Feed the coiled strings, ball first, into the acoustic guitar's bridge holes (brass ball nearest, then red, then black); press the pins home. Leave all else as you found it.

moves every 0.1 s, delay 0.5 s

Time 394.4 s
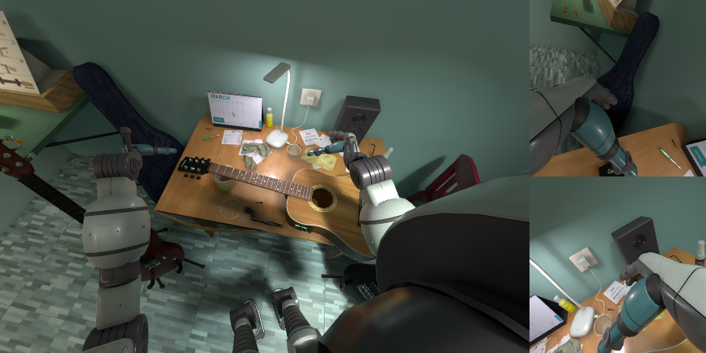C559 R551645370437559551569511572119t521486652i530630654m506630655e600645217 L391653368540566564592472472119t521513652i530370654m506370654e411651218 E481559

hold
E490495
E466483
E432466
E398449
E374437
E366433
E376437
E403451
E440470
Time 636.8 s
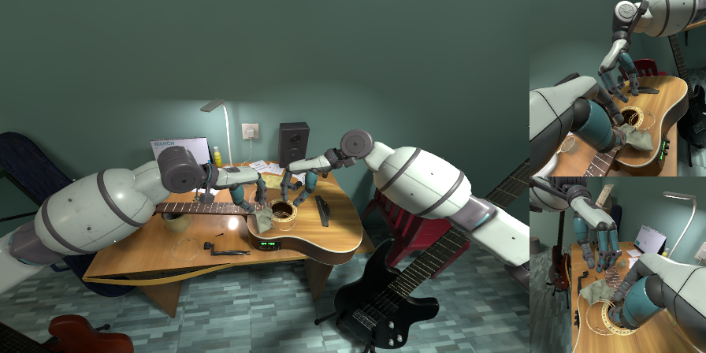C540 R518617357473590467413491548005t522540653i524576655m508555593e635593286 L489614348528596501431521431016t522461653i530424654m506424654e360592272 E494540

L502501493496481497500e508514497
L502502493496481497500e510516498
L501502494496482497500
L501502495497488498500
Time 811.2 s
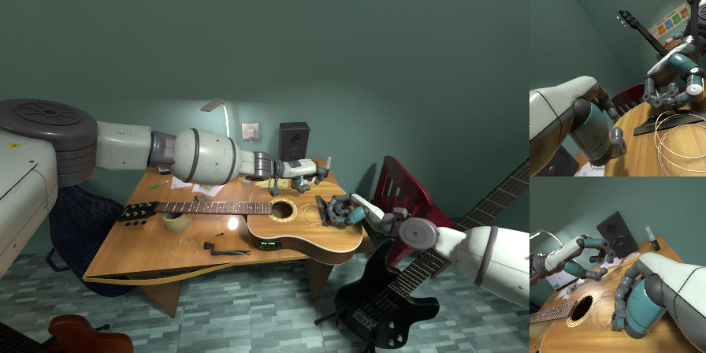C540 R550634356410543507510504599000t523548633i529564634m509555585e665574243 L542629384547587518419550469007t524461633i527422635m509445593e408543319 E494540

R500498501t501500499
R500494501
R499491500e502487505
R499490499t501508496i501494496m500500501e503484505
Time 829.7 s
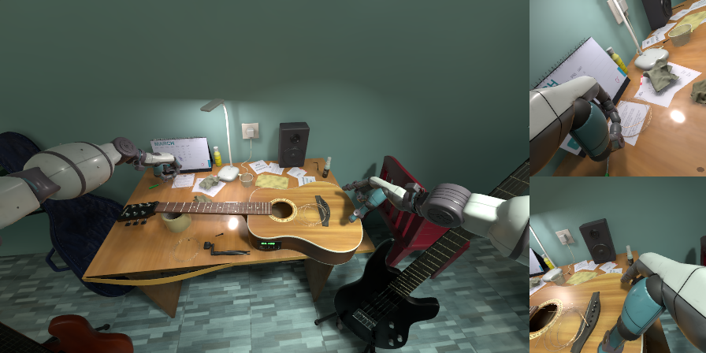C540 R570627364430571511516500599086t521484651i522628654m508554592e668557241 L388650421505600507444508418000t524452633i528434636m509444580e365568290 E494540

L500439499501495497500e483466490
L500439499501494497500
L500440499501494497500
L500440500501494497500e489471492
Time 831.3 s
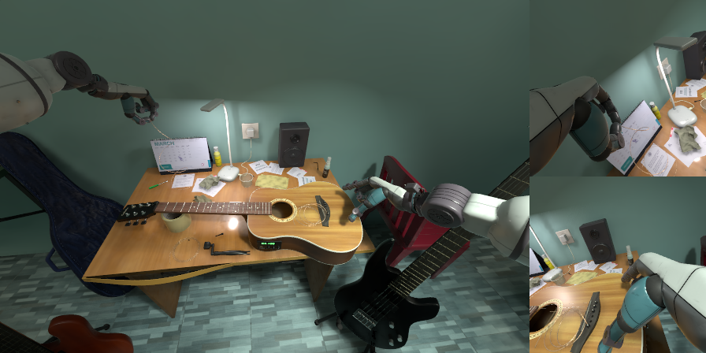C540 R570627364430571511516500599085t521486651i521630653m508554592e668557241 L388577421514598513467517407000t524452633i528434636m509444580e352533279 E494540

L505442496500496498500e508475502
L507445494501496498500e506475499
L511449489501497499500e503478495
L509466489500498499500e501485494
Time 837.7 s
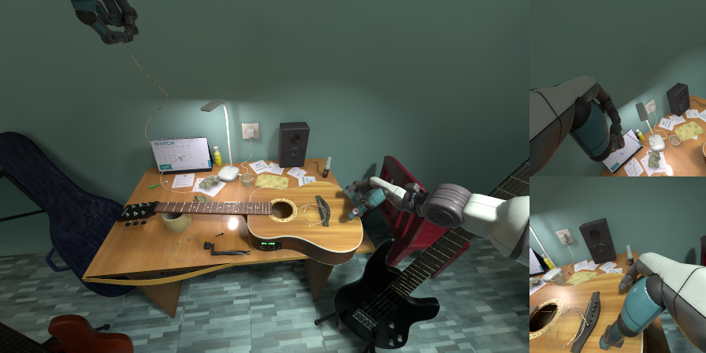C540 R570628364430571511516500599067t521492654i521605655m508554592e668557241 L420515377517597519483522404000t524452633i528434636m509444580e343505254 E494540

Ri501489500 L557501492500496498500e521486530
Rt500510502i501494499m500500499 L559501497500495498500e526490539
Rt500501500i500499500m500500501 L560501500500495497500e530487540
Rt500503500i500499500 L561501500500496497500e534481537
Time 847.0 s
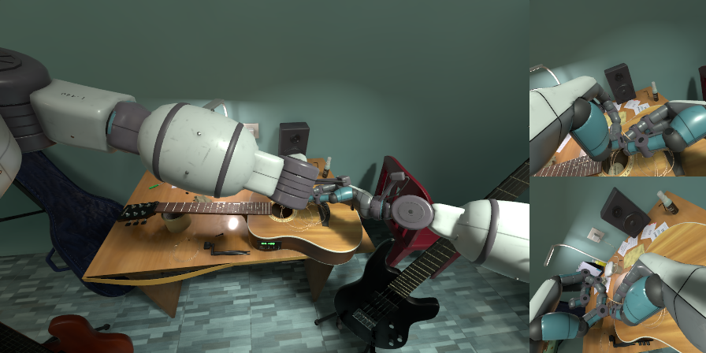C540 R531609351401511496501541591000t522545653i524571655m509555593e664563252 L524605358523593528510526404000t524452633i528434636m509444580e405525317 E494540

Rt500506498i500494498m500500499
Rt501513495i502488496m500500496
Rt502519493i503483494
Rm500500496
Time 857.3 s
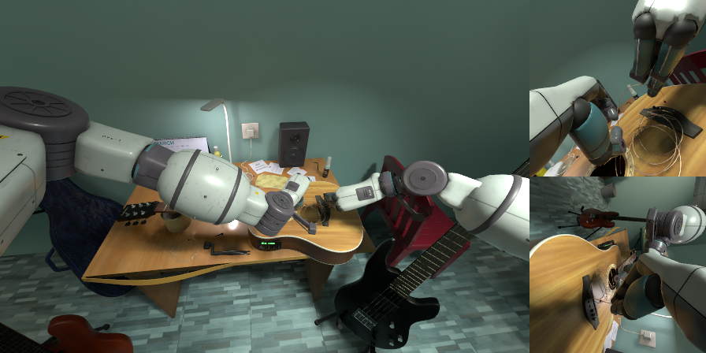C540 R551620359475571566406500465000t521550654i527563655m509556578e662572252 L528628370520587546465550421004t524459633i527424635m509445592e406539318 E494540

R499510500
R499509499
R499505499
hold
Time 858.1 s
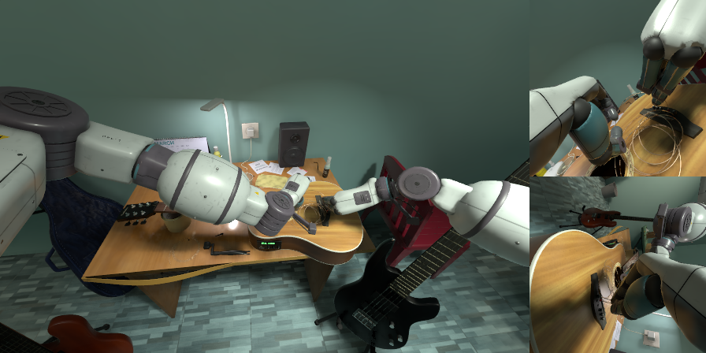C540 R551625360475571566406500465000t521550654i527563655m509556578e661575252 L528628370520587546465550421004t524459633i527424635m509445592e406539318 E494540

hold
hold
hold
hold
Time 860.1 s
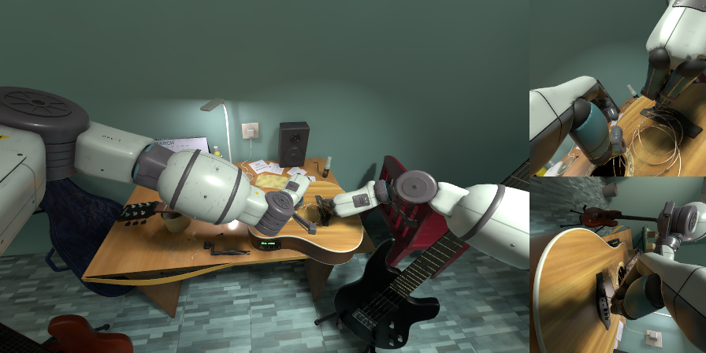C540 R551628360475571566406500465000t521550654i527563655m509556578e661576252 L528628370520587546465550421004t524459633i527424635m509445592e406539318 E494540

hold
hold
hold
hold
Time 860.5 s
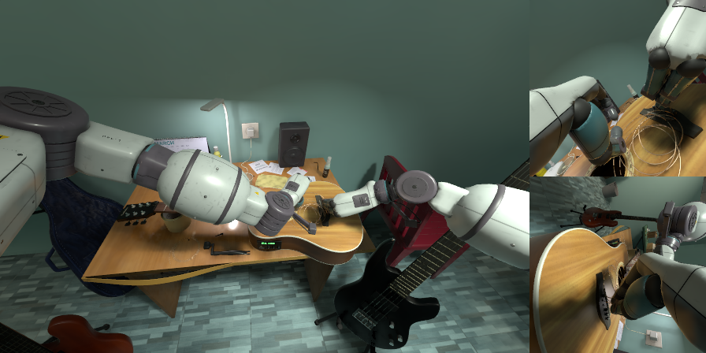C540 R551628360475571566406500465000t521550654i527563655m509556578e661576252 L528628370520587546465550421004t524459633i527424635m509445592e406539318 E494540

R498502499
R496503499
R497505499
R500505499
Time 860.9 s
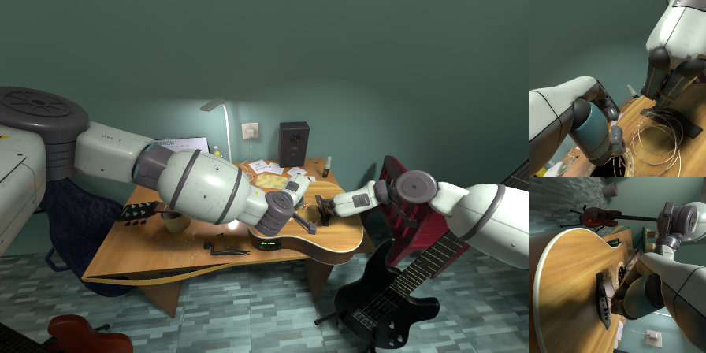C540 R551628360475571566406500465000t521550654i527563655m509556578e661576252 L528628370520587546465550421004t524459633i527424635m509445592e406539318 E494540

R502506498
R503506497
R504505498
R504504498
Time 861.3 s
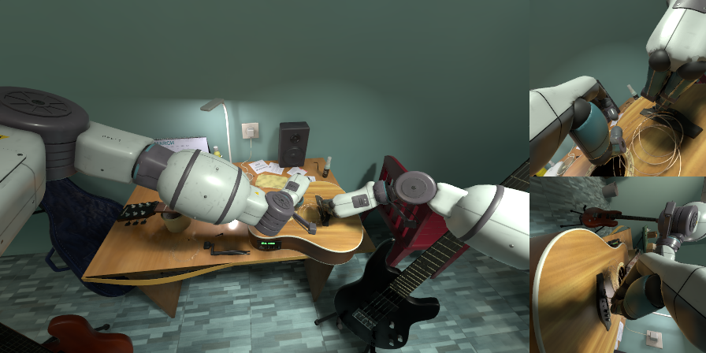C540 R550629360475571566406500465000t521550654i527563655m509556578e661577252 L528628370520587546465550421004t524459633i527424635m509445592e406539318 E494540

R503503499e502495498
hold
hold
hold
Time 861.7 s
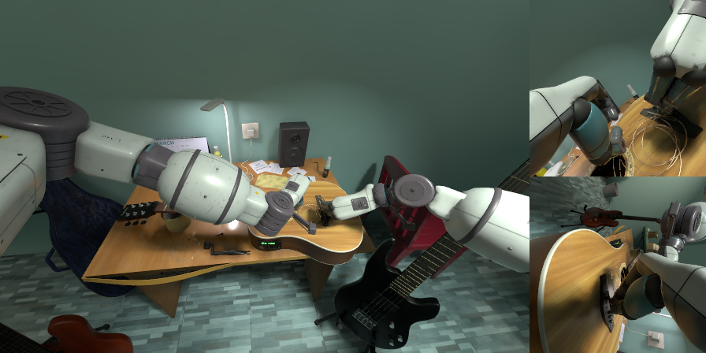C540 R551631359475571566406500465000t521550654i527563655m509556578e661577251 L528628370520587546465550421004t524459633i527424635m509445592e406539318 E494540

hold
hold
R501501500
hold
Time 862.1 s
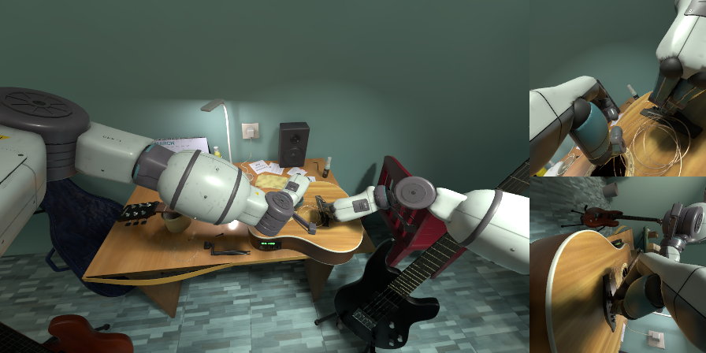C540 R552632359475571566406500465000t521550654i527564655m509556578e662576251 L528629370520587546465550421004t524459633i527424635m509445592e406539318 E494540

hold
hold
hold
hold
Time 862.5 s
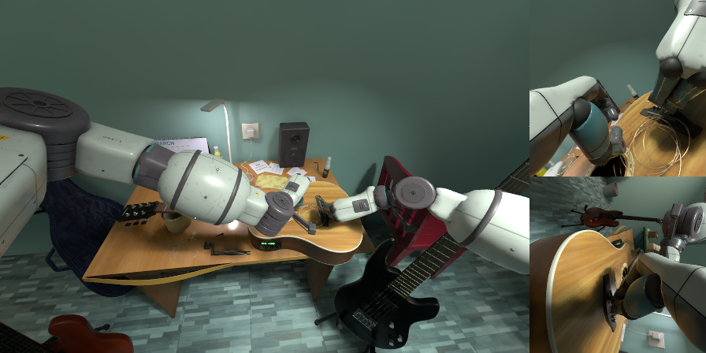C540 R552632359475571566406500465000t521550654i527564655m509556578e662576251 L528629370520587546465550421004t524459633i527424635m509445592e406539318 E494540

hold
hold
hold
hold
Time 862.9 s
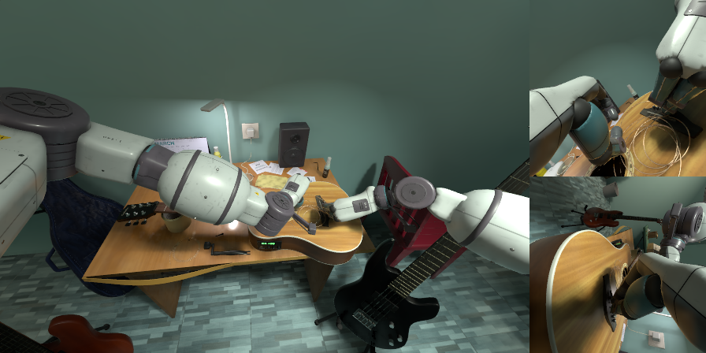C540 R552632359475571566406500465000t521550654i527564655m509556578e662576251 L528629370520587546465550421004t524459633i527424635m509445592e406539318 E494540

hold
hold
hold
hold
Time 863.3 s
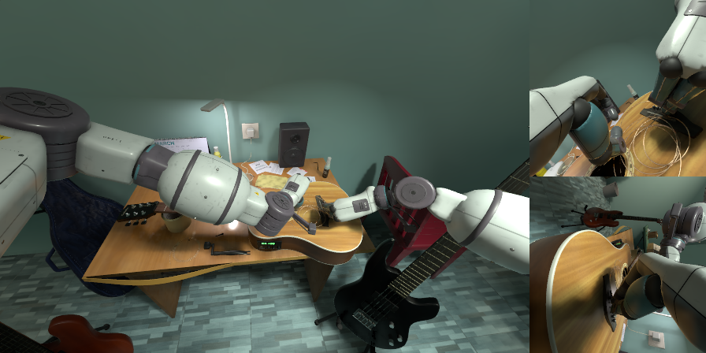C540 R552632359475571566406500465000t521550654i527564655m509556578e662576251 L528629370520587546465550421004t524459633i527424635m509445592e406539318 E494540

hold
hold
hold
R500500500t502517494i501485494m500500501
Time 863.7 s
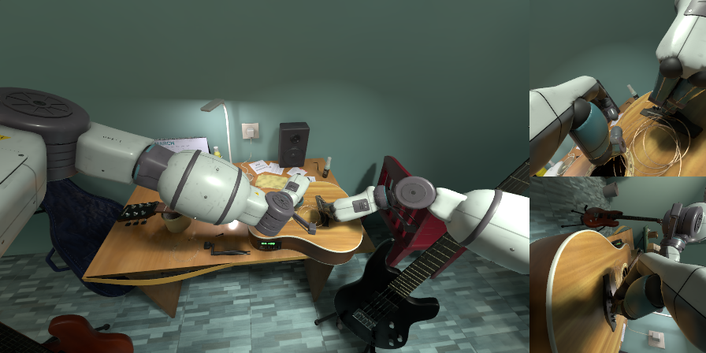C540 R552632359475571566406500465000t521550654i527564655m509556578e662576251 L528629370520587546465550421004t524459633i527424635m509445592e406539318 E494540

R500500500500500500500t501507497i499495498m500499506
Rt501495499i499507500m500499511
Rt501490499i497515501m500501510
R499499500t501490500m500501508
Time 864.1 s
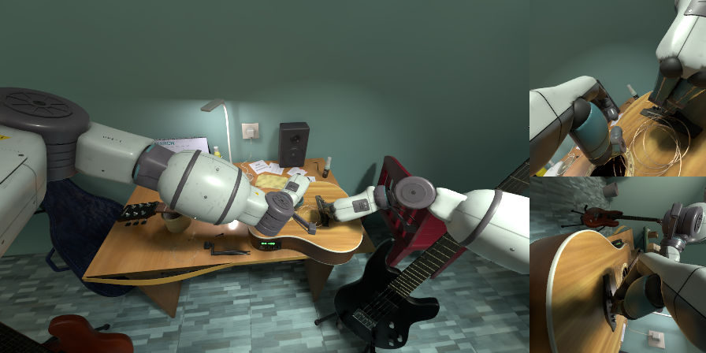C540 R552632359475571566406500465000t521550654i527564655m509556578e662576251 L528629370520587546465550421004t524459633i527424635m509445592e406539318 E494540

R499498499t500493500i497512500m500500505
R501491493t500498500i499507499
R504483487
R506478484
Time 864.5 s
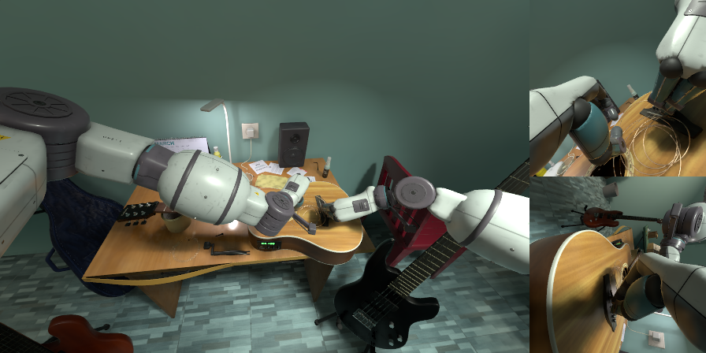C540 R552632359475571566406500465000t520550653i525565655m509555584e661576251 L528629370520587546465550421004t524459633i527424635m509445592e406539318 E494540

R506479484i500498500
R504487490i500496501
hold
hold
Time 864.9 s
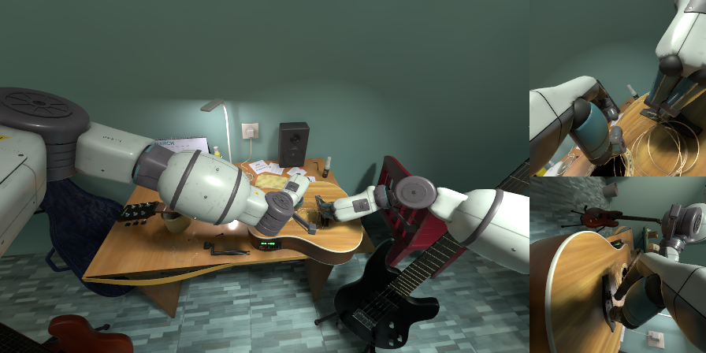C540 R552631358475571566406500465006t521540653i523578655m509555593e662575250 L528629370520587546465550421004t524459633i527424635m509445592e406539318 E494540

hold
hold
R500499499 L497487493499500501500
L493477484e491478496
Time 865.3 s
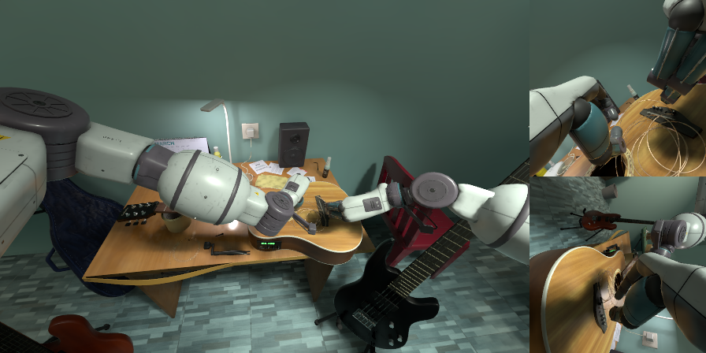C540 R554623352475571566406500465005t521541653i523578655m509555593e666566246 L528629370520587546465550421004t524459633i527424635m509445592e406539319 E494540

L485479470498501503500e485475493
L479493457496502504500e481482491
L473499454495502505500e478484489
L469501457495502506500e478485488
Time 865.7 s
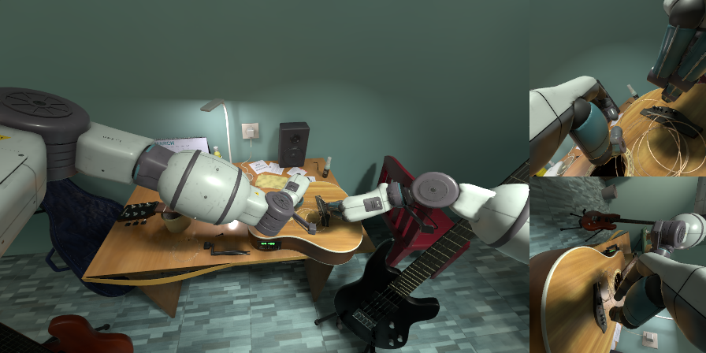C540 R554623352475571566406500465004t521541653i524576655m509555593e666566246 L528629370520587546465550421004t524459633i527424635m509445592e406539318 E494540

L464502463495502506500e472485485
L459501469496501505500e469484482
Re500499500 L453499477496501505500e455492474
R499500500 L448500482495501505500e444503465
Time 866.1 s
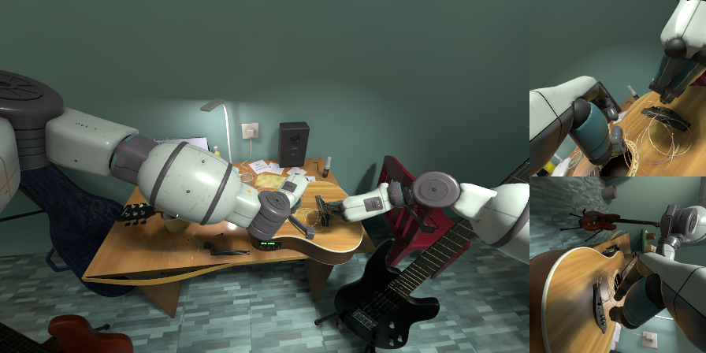C540 R554623352475571566406499465004t521541653i524576655m509555593e666566246 L522622359518588543462547420004t524459633i527424635m509445592e401531316 E494540

L445498486496502505500e436509456
L443504485495502505500e441509453
L444500487496501505500e442508448
L445499487496501504500e445511442
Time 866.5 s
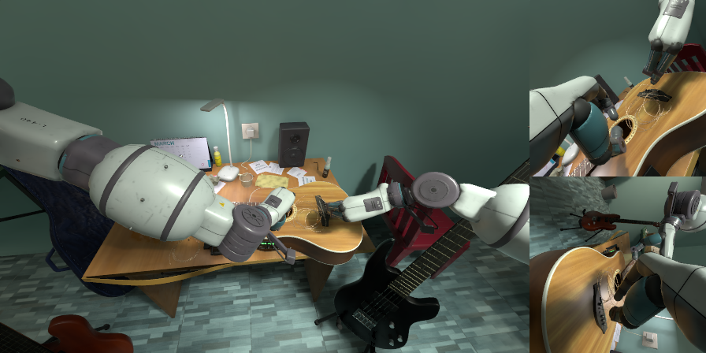C540 R554622352475571566406500465004t521541653i524576655m509555593e666565245 L508622343513592538457539419004t524459633i527424635m509445592e390525309 E494540

L445500487496501504500e448514438
L445499487496502505500e454512436
L446502489496501505500e459515436
L449503493496501504500e467511440
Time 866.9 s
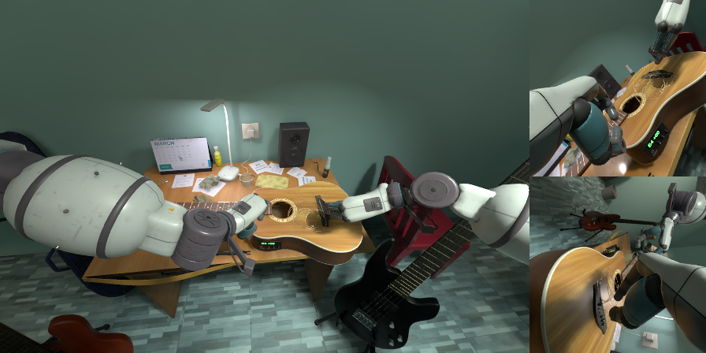C540 R554623352475571566406499465004t521541653i524576655m509555593e666566246 L487622336507594532453532418004t524459633i527424635m509445592e367528293 E494540

L452510500496501504500e477506452
L456514508496501504500e484507463
L461521517496501504500e492509479
L465528523496501504500e497507493
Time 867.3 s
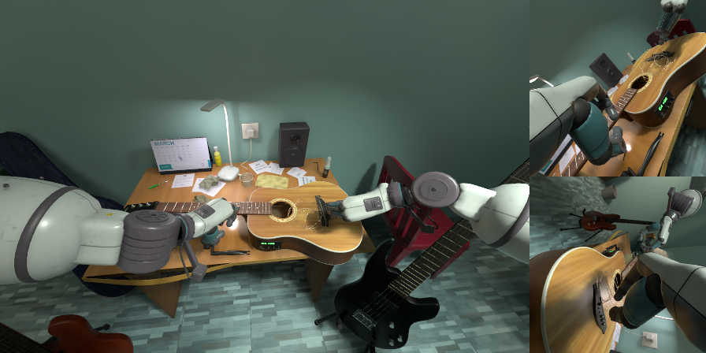C540 R554623352475571566406499465004t521541653i524576655m509555593e666566246 L465622330502596527450524417004t524459633i527424635m509445592e345533269 E494540

L468530529497501504500e501507503
L471533530497501504500e502509508
L478531525498501503500
L485529517
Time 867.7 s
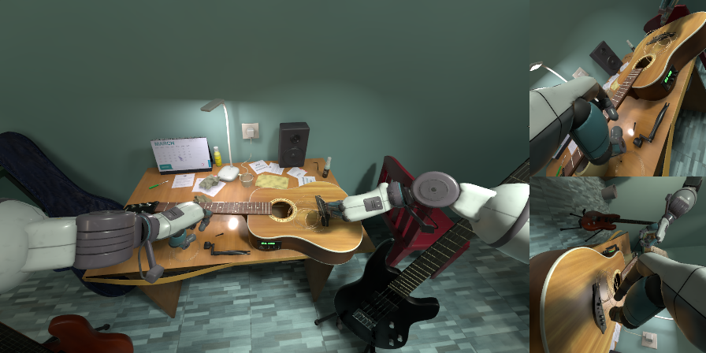C540 R554622352475571566406500465004t521541653i524576655m509555593e666566246 L445626329497597522447517417004t524459633i527424635m509445592e335537249 E494540

L492528509
L497525504
L499516501
hold
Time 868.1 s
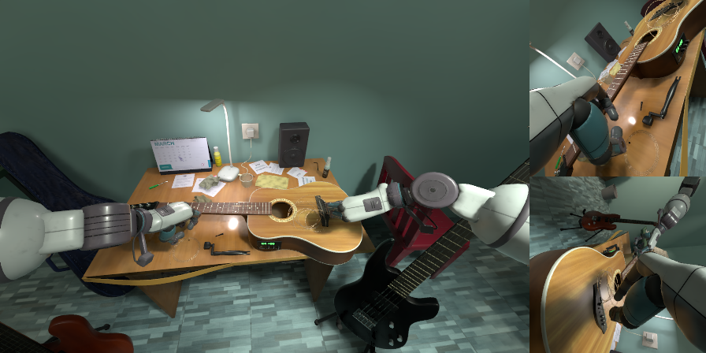C540 R554623352475571566406500465004t521541653i524576655m509555593e666566246 L431638339492598517445510417004t524459633i527424635m509445592e334541248 E494540

hold
hold
hold
hold
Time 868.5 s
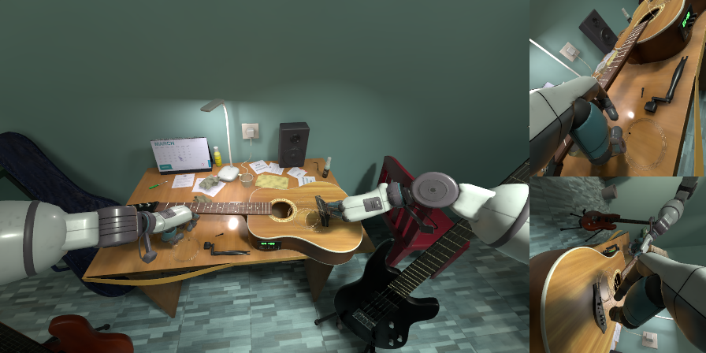C540 R554623352475571566406500465004t521541653i524576655m509555593e666566246 L427649344491598516444508417004t524459633i527424635m509445592e336545252 E494540

L500499500
hold
hold
hold
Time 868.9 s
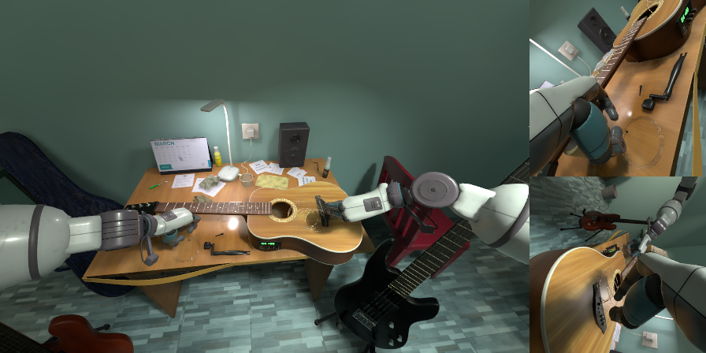C540 R554623352475571566406500465004t521541653i524576655m509555593e666566246 L427651344491598517444509417004t524459633i527424635m509445592e336546252 E494540

L498510500
L497519501e502508504
L496524501e503509506
L497520501
L498516500
L499512500
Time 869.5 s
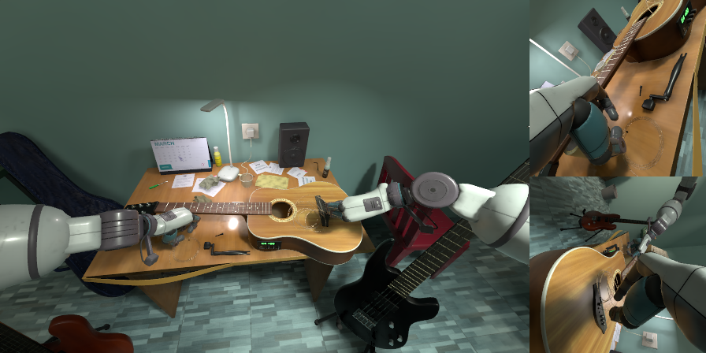C540 R554623352475571566406500465004t521541653i524576655m509555593e666566246 L427651344491598517444509417004t524459633i527424635m509445592e336546252 E494540

L500507500
hold
L500502500
hold
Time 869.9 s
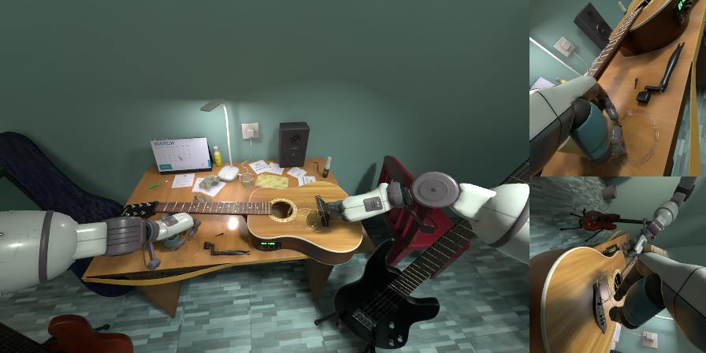C540 R554623352475571566406500465004t521541653i524576655m509555593e666566246 L426657344491598517444509418004t524459633i527424635m509445592e337549253 E494540

hold
Lt500497500i500503500
Lt500496500i500505500
hold
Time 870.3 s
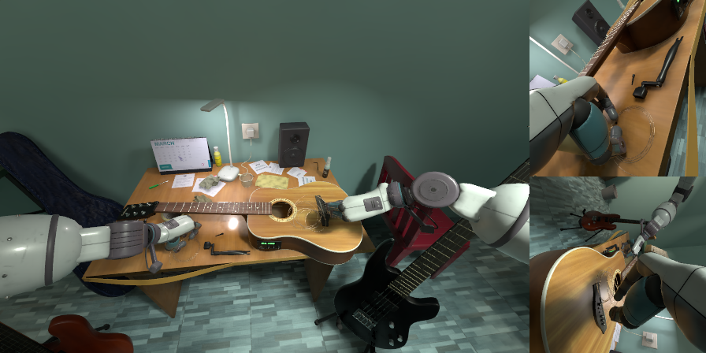C540 R554623352475571566406500465004t521541653i524576655m509555593e666566246 L426661344491598517444509417004t524459633i527424635m509445592e337551254 E494540

Lt500497501i500505501
Lt500497501i500504501
Li500504500
Lt500496500i500505500
Lt500496500
Lt500500499i500500501
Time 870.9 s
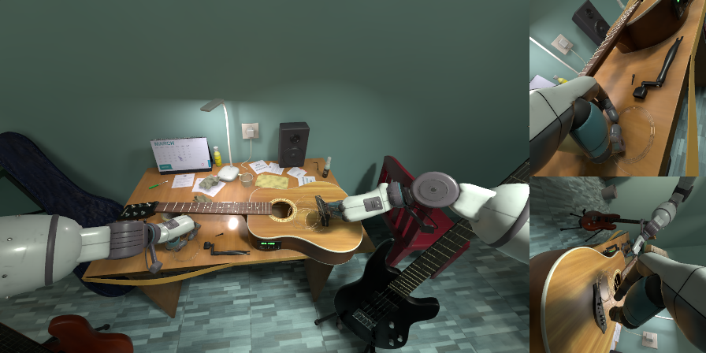C540 R554623352475571566406500465004t521541653i524576655m509555593e666566246 L426661344491598517444509417000t524455633i527428635m509445592e337551254 E494540

Lt501498498i501502499m500501499
Lm500501496
Lt501496499i501503499
Li500503499m500500496
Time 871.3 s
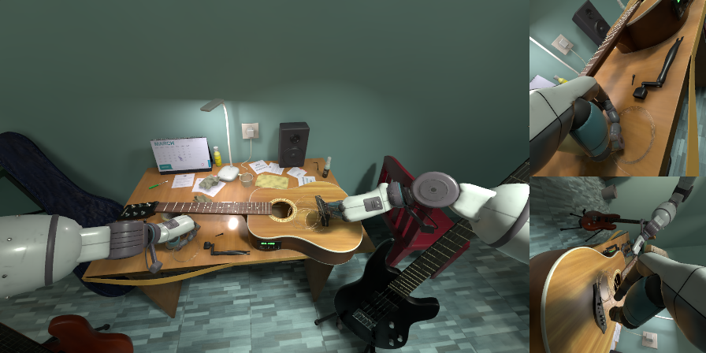C540 R554623352475571566406500465004t521541653i524576655m509555593e666566246 L426661344491598517444509417000t524452634i528433635m509445592e337551254 E494540

Lm500500496
L500499499m500500496
L500496499m500500496
L501490500
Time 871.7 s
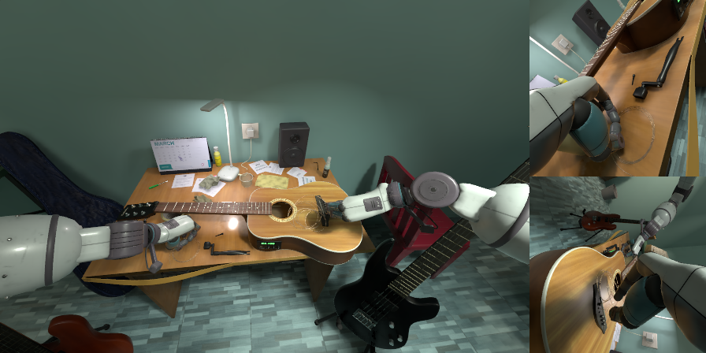C540 R554623352475571566406500465004t521541653i524576655m509555593e666566246 L426661344491598517444509417000t524452633i528433635m509446591e337551254 E494540

L501485499m500500497
L502476498
L501472497m500499498
L502478498e498485497
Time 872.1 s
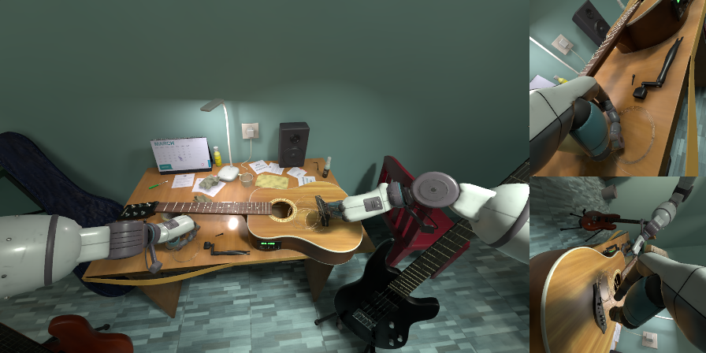C540 R554623352475571566406500465004t521541653i524576655m509555593e666566246 L426661344491598517444509417000t524451634i528433635m509446586e337551254 E494540

Le500491501
hold
hold
hold
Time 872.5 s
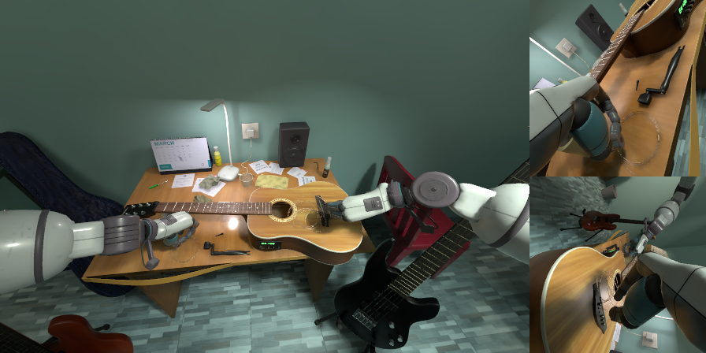C540 R554623352475571566406500465004t521541653i524576655m509555593e666566246 L426653343491598517444509417000t524451634i528433635m509446582e336548252 E494540

L500481498
L501463497
L502451497
L502451496
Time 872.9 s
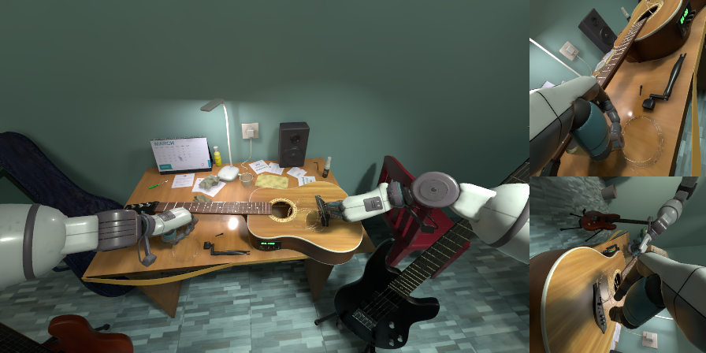C540 R554623352475571566406500465004t521541653i524576655m509555593e666566246 L427650343491598517444509417000t524451634i528433635m509445581e336545251 E494540

L501448498499500499500e496477486
L499445500499500498500e495476484
Re500500500 L499443501499501497500e496477483
L499443500499501496500e496480481
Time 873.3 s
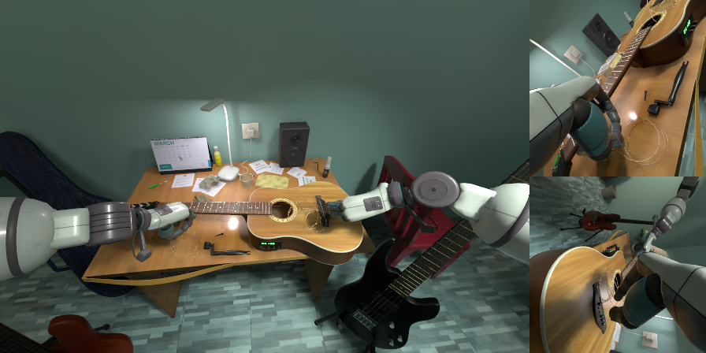C540 R554623352475571566406500465004t521541653i524576655m509555593e666566246 L427640342491598517444509417000t524451634i528433635m509445581e335542249 E494540

L499443500499500496500
L499442501499500497500e495493483
L499443501499500497500
L499444501499500497500
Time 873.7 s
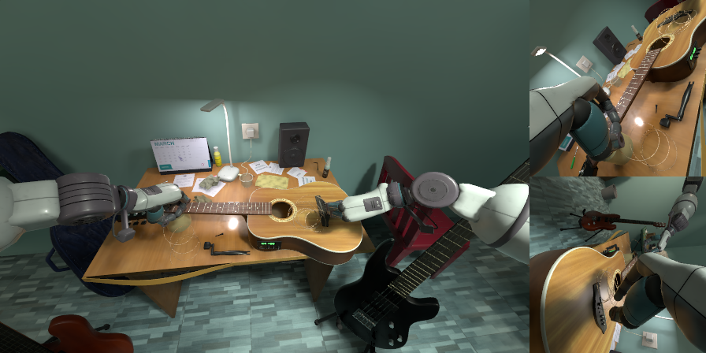C540 R554623352475571566406499465004t521541653i524576655m509555593e666566246 L427620342493598517444510418000t524451634i528433635m509445581e333534242 E494540

L499443501499500496500
L499443500499501496500e500487492
L499443500499501497500e500489495
L499442501500500497500e501493499
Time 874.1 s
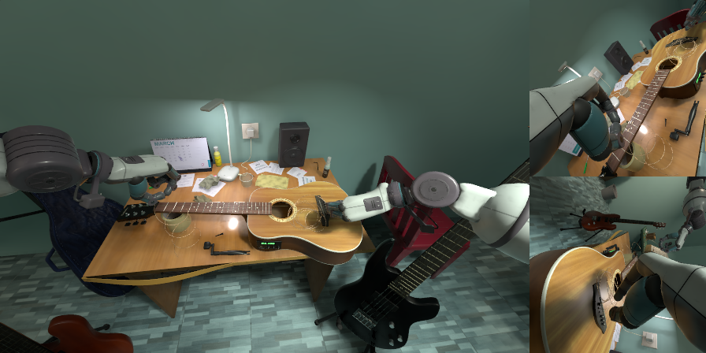C540 R554623352475571566406500465004t521541653i524576655m509555593e666566246 L427599342497599516444512418000t524451634i528433635m509445581e331527235 E494540

L499444501499500497500
L499444501499500496500e501496503
L499443500499501496500
L499447500
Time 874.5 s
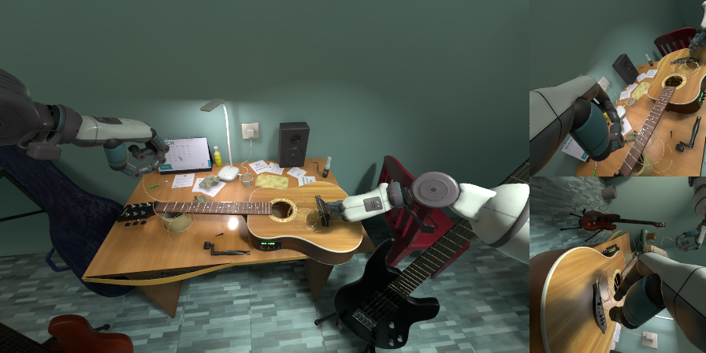C540 R554623352475571566406500465004t521541653i524576655m509555593e666566246 L427573342503599515444514418000t524451634i528433635m509445581e331524231 E494540

L499465500500500498500
L500487500
hold
hold
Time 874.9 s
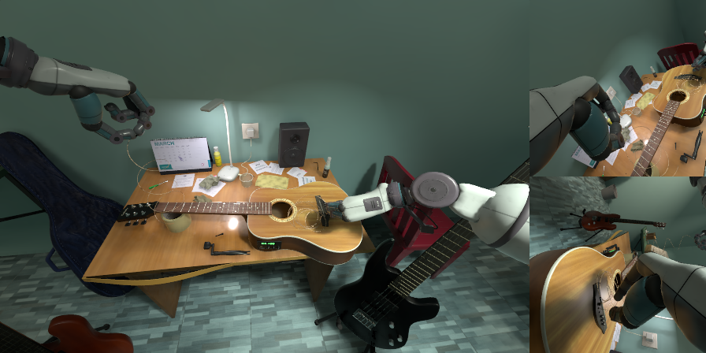C540 R554623352475571566406500465004t521541653i524576655m509555593e666566246 L427551342507599515445516418000t524451634i528433635m509445581e331522231 E494540

hold
hold
L501501500
hold
